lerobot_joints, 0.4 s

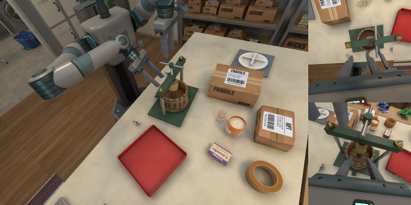R joints 109 38 -92 134 -112 74 -104, 566 -70 168, 58 28 -76, 43 -90 0, 57. L joints 134 13 -110 84 133 -88 80, 567 15 296, -1 0 -100, 30 -95 0, 51. Torso joints 607. Base. Camera 1027 -435 731, -52 34 -78, 68 71 -14
{"right_j1.pos": 108.9, "right_j2.pos": 38.3, "right_j3.pos": -92.1, "right_j4.pos": 133.7, "right_j5.pos": -111.6, "right_j6.pos": 74.2, "right_j7.pos": -104.3, "right_grip.pos": 44, "left_j1.pos": 133.5, "left_j2.pos": 12.5, "left_j3.pos": -110.4, "left_j4.pos": 83.6, "left_j5.pos": 133.2, "left_j6.pos": -88.1, "left_j7.pos": 79.7, "left_grip.pos": 39, "t1.pos": 607.3, "forward.pos": 0.0, "left.pos": 0.0, "turn_left.pos": 0.0}

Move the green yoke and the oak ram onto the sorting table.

{"right_j1.pos": 108.9, "right_j2.pos": 38.4, "right_j3.pos": -92.0, "right_j4.pos": 133.7, "right_j5.pos": -111.5, "right_j6.pos": 74.1, "right_j7.pos": -104.5, "right_grip.pos": 44, "left_j1.pos": 130.5, "left_j2.pos": 1.0, "left_j3.pos": -109.9, "left_j4.pos": 58.3, "left_j5.pos": 133.5, "left_j6.pos": -97.3, "left_j7.pos": 70.3, "left_grip.pos": 39, "t1.pos": 606.6, "forward.pos": 0.0, "left.pos": 0.0, "turn_left.pos": 0.0}
